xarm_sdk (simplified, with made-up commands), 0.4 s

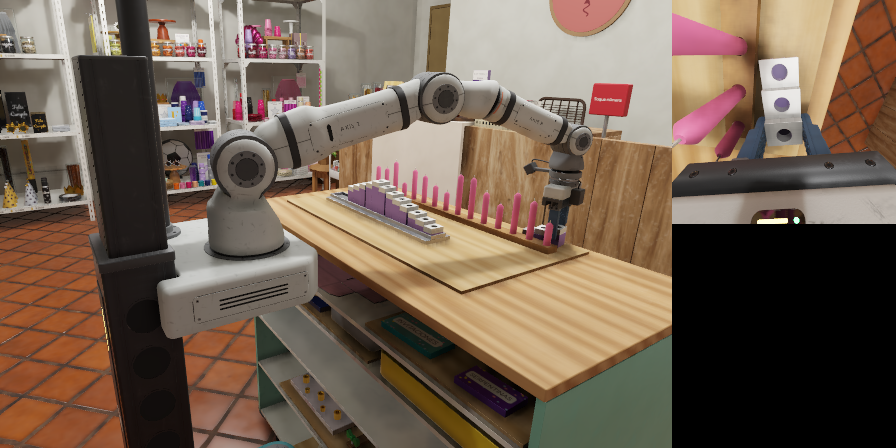R 782 -184 41, 0 0 -100, 98 22 0, 40. Base. Camera -245 -820 409, 50 81 -31, 85 -52 1
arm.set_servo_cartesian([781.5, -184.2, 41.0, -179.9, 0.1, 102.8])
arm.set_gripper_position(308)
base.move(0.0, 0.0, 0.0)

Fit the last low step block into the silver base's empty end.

arm.set_servo_cartesian([782.2, -184.3, 46.0, -180.0, 0.1, 102.8])
arm.set_gripper_position(0)
